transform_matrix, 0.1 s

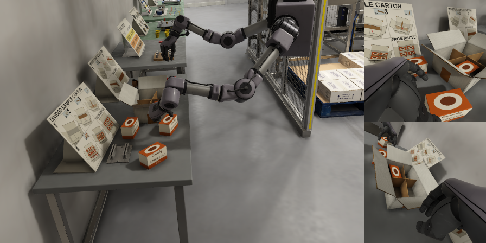R 708 -75 237, 4 11 -99, 48 87 12, 18, tips 15 30 124, 22 63 126, 5 63 125, -11 40 66, -27 38 59. L 588 464 122, -5 -62 -79, -100 2 5, 51, tips 15 -1 124, 25 -91 125, 5 -44 74, -11 -40 66, -27 -38 59. Base. Camera 77 1800 814, 26 -85 -46, -96 -26 -7
right matrix: -0.877 0.478 0.044 0.708 0.480 0.871 0.109 -0.075 0.014 0.117 -0.993 0.237; gripper: 0.018; thumb: 0.015 0.030 0.124; index: 0.022 0.063 0.126; middle: 0.005 0.063 0.125; ring: -0.011 0.040 0.066; little: -0.027 0.038 0.059
left matrix: 0.018 -0.999 -0.049 0.588 -0.787 0.016 -0.616 0.464 0.616 0.049 -0.786 0.122; gripper: 0.051; thumb: 0.015 -0.001 0.124; index: 0.025 -0.091 0.125; middle: 0.005 -0.044 0.074; ring: -0.011 -0.040 0.066; little: -0.027 -0.038 0.059
base: 0.000 0.000 0.000

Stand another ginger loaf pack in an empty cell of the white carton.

right matrix: -0.877 0.478 0.044 0.708 0.479 0.871 0.109 -0.075 0.014 0.117 -0.993 0.237; index: 0.022 0.063 0.125; middle: 0.005 0.064 0.125; ring: -0.012 0.040 0.065
left matrix: 0.020 -0.999 -0.049 0.588 -0.788 0.015 -0.615 0.460 0.615 0.051 -0.787 0.115; thumb: 0.015 -0.002 0.124
